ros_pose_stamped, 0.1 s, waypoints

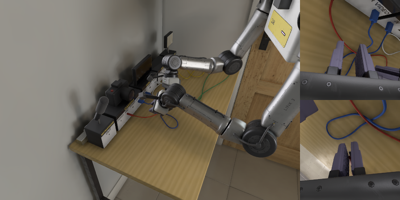R 473 23 867, -2 46 -89, 42 -80 -43, 8. L 533 114 876, 51 -40 -76, -11 -91 40, 24. Base. Camera 413 824 1493, 15 -77 -62, -98 -17 -2
right_pose: {position: {x: 0.4727, y: 0.0227, z: 0.8672}, orientation: {x: -0.948, y: -0.212, z: -0.039, w: 0.234}}
right_gripper: {position: 0.0083}
left_pose: {position: {x: 0.5326, y: 0.1142, z: 0.8755}, orientation: {x: 0.938, y: 0.005, z: 0.272, w: 0.213}}
left_gripper: {position: 0.0241}
base: {forward: 0.0000, left: 0.0000, turn_left: 0.000}

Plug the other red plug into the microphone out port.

right_pose: {position: {x: 0.5036, y: 0.0485, z: 0.8672}, orientation: {x: -0.940, y: -0.093, z: -0.017, w: 0.327}}
right_gripper: {position: 0.0000}
left_pose: {position: {x: 0.5040, y: 0.1040, z: 0.8805}, orientation: {x: 0.918, y: 0.063, z: 0.266, w: 0.287}}
base: {forward: -0.0001, left: 0.0000, turn_left: 0.000}
